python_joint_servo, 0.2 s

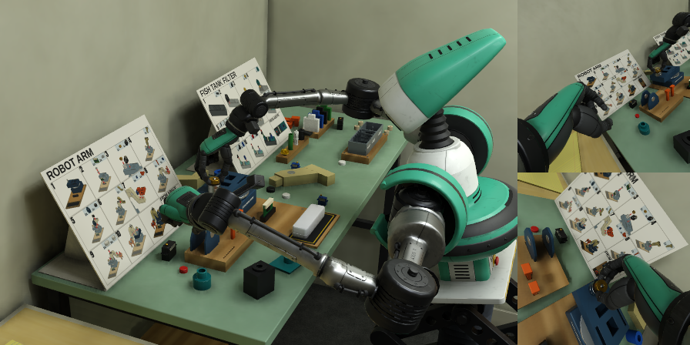R joints 114 26 -91 81 83 -61 25, 645 -3 131, 0 -1 -100, 83 55 -1, 18, tips 13 31 124, 24 65 125, 6 64 125, -10 41 57, -22 41 52. L joints 111 103 -79 103 134 -56 -24, 491 409 235, 26 -46 -85, -86 30 -42, 9, tips 15 -30 124, 15 -64 125, 6 -43 74, -9 -40 66, -21 -39 60. Torso joints 146. Base. Camera -121 1502 910, 36 -84 -41, -92 -40 2
right.servo_j([1.994, 0.454, -1.585, 1.409, 1.448, -1.061, 0.433])
right.gripper.move(0.018)
right.move_thumb(0.013, 0.031, 0.124)
right.move_index(0.024, 0.065, 0.125)
right.move_middle(0.006, 0.064, 0.125)
right.move_ring(-0.010, 0.041, 0.057)
right.move_little(-0.022, 0.041, 0.052)
left.servo_j([1.943, 1.795, -1.373, 1.789, 2.334, -0.980, -0.416])
left.gripper.move(0.009)
left.move_thumb(0.015, -0.030, 0.124)
left.move_index(0.015, -0.064, 0.125)
left.move_middle(0.006, -0.043, 0.074)
left.move_ring(-0.009, -0.040, 0.066)
left.move_little(-0.021, -0.039, 0.060)
torso.move(0.146)
base.move(0.000, 0.000, 0.000)

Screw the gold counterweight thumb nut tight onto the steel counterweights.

right.servo_j([2.070, 0.388, -1.678, 1.449, 1.275, -1.192, 0.971])
right.gripper.move(0.004)
right.move_thumb(0.018, 0.057, 0.114)
right.move_index(0.022, 0.053, 0.122)
right.move_middle(0.006, 0.052, 0.120)
right.move_little(-0.021, 0.041, 0.052)
left.servo_j([1.942, 1.796, -1.375, 1.789, 2.335, -0.979, -0.417])
left.gripper.move(0.010)
left.move_thumb(0.015, -0.029, 0.124)
left.move_ring(-0.010, -0.040, 0.066)
